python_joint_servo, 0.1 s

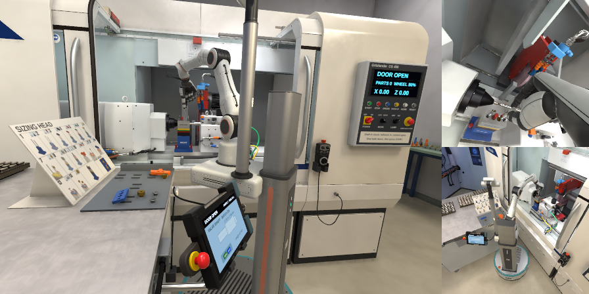R joints 24 19 75 -48 69 33, 656 -351 1245, 2 -2 -100, 40 -92 3, 0, tips 22 52 177, 23 82 178, 9 64 89, -14 61 79, -31 59 72. Torso joints 582. Base. Camera -393 911 1273, 49 -85 -20, -86 -51 4
arm.servo_j([0.420, 0.340, 1.304, -0.839, 1.202, 0.577])
arm.gripper.move(0.000)
arm.move_thumb(0.022, 0.052, 0.177)
arm.move_index(0.023, 0.082, 0.178)
arm.move_middle(0.009, 0.064, 0.089)
arm.move_ring(-0.014, 0.061, 0.079)
arm.move_little(-0.031, 0.059, 0.072)
torso.move(0.582)
base.move(0.000, 0.000, 0.000)

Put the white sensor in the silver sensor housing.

arm.servo_j([0.421, 0.340, 1.307, -0.838, 1.198, 0.579])
arm.move_thumb(0.024, 0.061, 0.175)
arm.move_index(0.024, 0.073, 0.175)
arm.move_ring(-0.014, 0.062, 0.079)
arm.move_little(-0.030, 0.059, 0.073)
